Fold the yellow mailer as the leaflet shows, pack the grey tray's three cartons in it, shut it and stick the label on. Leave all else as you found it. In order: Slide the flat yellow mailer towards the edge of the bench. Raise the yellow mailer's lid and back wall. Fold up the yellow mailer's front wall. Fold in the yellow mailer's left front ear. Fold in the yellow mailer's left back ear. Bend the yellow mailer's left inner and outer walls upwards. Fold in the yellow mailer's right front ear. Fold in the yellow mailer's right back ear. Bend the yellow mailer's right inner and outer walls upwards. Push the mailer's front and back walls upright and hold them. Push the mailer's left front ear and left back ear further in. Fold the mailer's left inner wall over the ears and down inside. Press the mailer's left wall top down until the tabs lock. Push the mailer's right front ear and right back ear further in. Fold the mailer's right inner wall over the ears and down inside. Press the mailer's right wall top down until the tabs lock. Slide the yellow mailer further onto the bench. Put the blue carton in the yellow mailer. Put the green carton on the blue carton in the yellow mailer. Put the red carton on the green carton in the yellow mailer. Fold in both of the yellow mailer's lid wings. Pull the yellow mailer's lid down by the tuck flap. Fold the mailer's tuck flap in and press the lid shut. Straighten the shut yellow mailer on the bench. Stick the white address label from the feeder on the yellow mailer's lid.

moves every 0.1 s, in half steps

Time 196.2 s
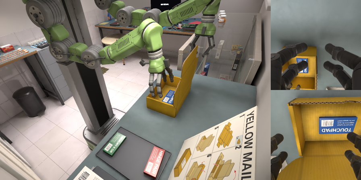C537 R521604388519597489554499584109t519436647i518561647m482563647r482437647e441572419 L578588437490599488584502446030t518523647i518477647m482477647r482523646e519549480

R427498408497500500500t500502500i500497500m500497500r500503500
R423498413i500504499m500502499r500498499
R418498416497502500500i500503500
R413502423501502502500i500503500
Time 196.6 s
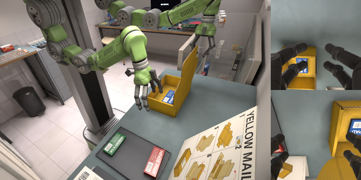C537 R505604369520597487554500584107t519438647i518561647m482561647r482439647e432574413 L578588437490599488584502446030t518523647i518477647m482477647r482523646e519549480

R408508429503500508500
R405510435504500509500
R403512439504500509500
R402512441506500511500e473504478
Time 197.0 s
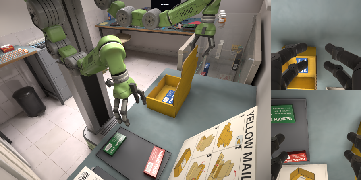C537 R485606354515598491554499584109t519438647i518562647m482562647r482438647e424575409 L578588437490599488584502446030t518523647i518477647m482477647r482523646e519549480

R401512443506500511500e476504475
R401510443506500511500
R406510446504500509500
R440506465502500506500e489490486
